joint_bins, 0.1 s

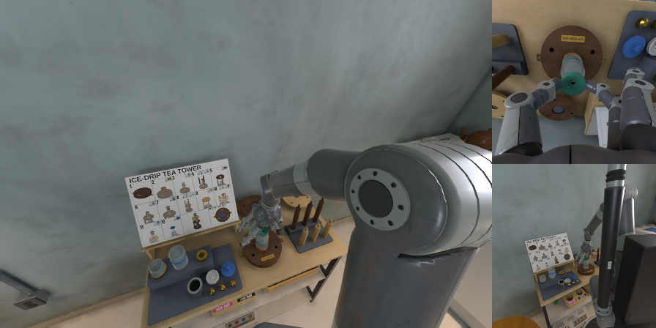R joints 3 12 22 126 -14 44 -107, 474 145 150, 8 7 -99, -44 90 3, 41, tips 0 -35 176, 30 102 174, 0 30 178, -30 95 176. Torso joints 645. Base. Camera 27 167 810, 81 9 -58, 12 -99 0

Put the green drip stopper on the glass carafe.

128 128 128 129 128 127 129 44 128 128 128 128 128 128 128 128 128 128 128 128 128 128 128 128
